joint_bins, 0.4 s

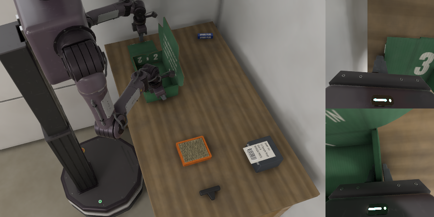R joints 1 11 -46 87 15 -68 41, 413 -44 21, 30 -3 -95, -14 -99 -1, 18. L joints 14 13 17 61 -37 -76 8, 481 383 18, 0 0 -100, -14 -99 0, 0. Torso joints 940. Base. Camera 8 -861 1235, 25 51 -82, 90 -44 0

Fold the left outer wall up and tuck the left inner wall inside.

128 128 128 128 128 128 128 41 125 127 120 129 133 132 130 1 128 128 128 128
